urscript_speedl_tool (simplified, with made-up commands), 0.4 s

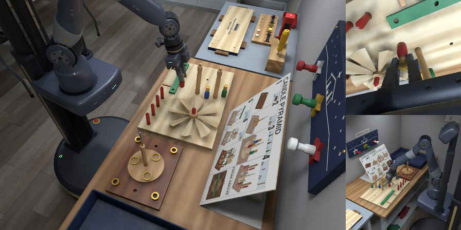R 37 653 746, 23 97 -11, 41 0 91, 17. Base. Camera 774, 0 77 64, 100 0 0

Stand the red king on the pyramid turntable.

speedl(in_tool([0.001, -0.089, -0.062, 0.00, 0.00, 0.00]), a=5)
rq_move(233)
set_base([0.000, 0.000, 0.000])
